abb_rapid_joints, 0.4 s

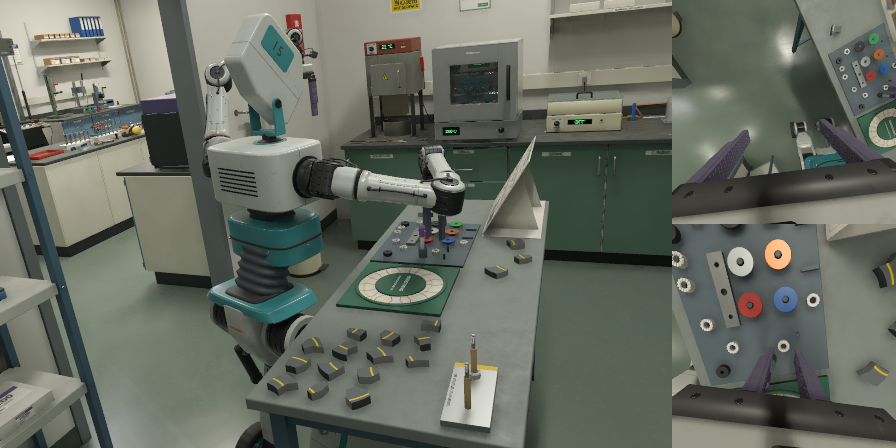R joints 66 61 -63 108 -99 99 41, 432 -314 896, -1 0 -100, 4 -100 0, 38. L joints 157 24 -137 66 -35 108 -155, 438 243 1277, 0 0 -100, 0 -100 0, 128. Torso joints 345. Base. Camera -937 -1218 1519, 68 66 -32, 67 -73 -10
T_ROB_R: MoveAbsJ [66.2,61.3,-63.0,108.0,-98.6,98.9,41.0], vmax, fine, tool0;
T_ROB_R: g_MoveTo 37.7;
T_ROB_L: MoveAbsJ [156.5,23.6,-137.1,66.0,-34.5,107.6,-154.8], vmax, fine, tool0;
T_ROB_L: g_MoveTo 128.0;
Set_torso [344.7];
Set_base [0.0,0.0,0.0];

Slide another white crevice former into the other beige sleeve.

T_ROB_R: MoveAbsJ [64.3,61.5,-63.8,108.1,-100.2,96.5,40.7], vmax, fine, tool0;
